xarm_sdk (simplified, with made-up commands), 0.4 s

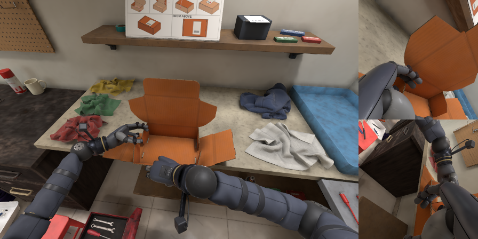R 376 103 870, 41 7 -91, 12 98 14, 58, tips 15 10 124, 23 83 125, 6 83 125, -10 41 66, -21 39 59. L 516 215 917, 2 -100 -1, -99 -2 12, 61, tips 15 -9 125, 24 -84 125, 6 -84 126, -10 -40 66, -21 -39 59. Base. Head 8 44. Camera 131 11 1393, 71 10 -69, 14 -99 0
right.set_servo_cartesian([376.1, 103.4, 870.3, 171.5, 23.4, 169.6])
right.set_gripper_position(512)
right.move_thumb(14.9, 10.3, 124.4)
right.move_index(23.4, 83.3, 125.3)
right.move_middle(6.4, 82.9, 125.0)
right.move_ring(-9.6, 40.6, 65.8)
right.move_little(-21.2, 38.9, 59.3)
left.set_servo_cartesian([515.9, 215.4, 916.7, 95.9, -83.0, -4.9])
left.set_gripper_position(536)
left.move_thumb(14.7, -8.7, 124.7)
left.move_index(23.5, -84.1, 125.2)
left.move_middle(6.0, -84.4, 125.6)
left.move_ring(-9.6, -40.4, 65.6)
left.move_little(-21.2, -39.3, 59.3)
base.move(0.0, 0.0, 0.0)
head.move(8.1, 43.9)

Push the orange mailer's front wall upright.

right.set_servo_cartesian([396.5, 105.6, 870.9, 172.0, 22.1, 169.9])
right.set_gripper_position(515)
right.move_thumb(15.0, 10.1, 124.4)
right.move_index(24.1, 82.9, 125.7)
right.move_middle(6.3, 82.3, 125.1)
right.move_ring(-9.6, 40.6, 65.9)
right.move_little(-20.9, 38.9, 59.1)
left.set_servo_cartesian([516.2, 215.3, 913.9, 96.5, -82.5, -5.6])
left.move_thumb(14.7, -8.9, 124.8)
left.move_index(23.5, -83.9, 125.2)
left.move_middle(4.1, -84.7, 125.7)
left.move_ring(-9.7, -40.5, 65.6)
left.move_little(-20.4, -39.2, 59.3)
